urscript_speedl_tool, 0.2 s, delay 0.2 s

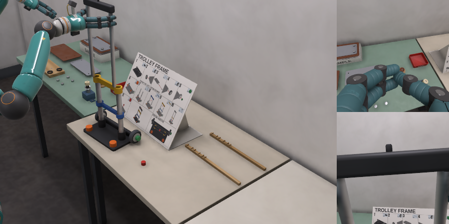R -260 523 1573, 72 0 70, 70 0 -72, 126, tips 0 -86 139, 12 82 141, -12 83 141. L -566 671 2031, 72 63 28, 36 -1 -93, 0, tips 0 9 143, 12 2 144, -12 2 144. Base. Camera 1823, 0 52 86, 100 1 0

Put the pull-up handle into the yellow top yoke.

speedl(in_tool([0.014, -0.010, -0.002, 0.00, 0.00, 0.00]), a=5) # right
rq_move(0) # right
set_thumb([0.000, 0.000, 0.000]) # right
set_index([0.000, 0.000, 0.000]) # right
set_middle([0.000, 0.000, 0.000]) # right
speedl(in_tool([0.000, 0.000, 0.000, 0.00, 0.00, 0.00]), a=5) # left
rq_move(255) # left
set_thumb([0.000, 0.039, 0.013]) # left
set_index([0.000, -0.029, 0.014]) # left
set_middle([0.000, -0.029, 0.014]) # left
set_base([0.000, 0.000, 0.00])
